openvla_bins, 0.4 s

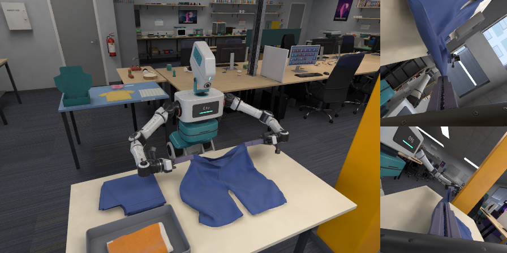R 3 164 1194, 87 -17 46, 46 -5 -89, 4. L 329 106 1317, -96 17 -23, 23 0 -97, 3. Base. Camera 1635, 1 -89 -46

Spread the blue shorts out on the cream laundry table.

125 131 133 125 118 111 13 128 130 134 118 141 140 0 128 128 128
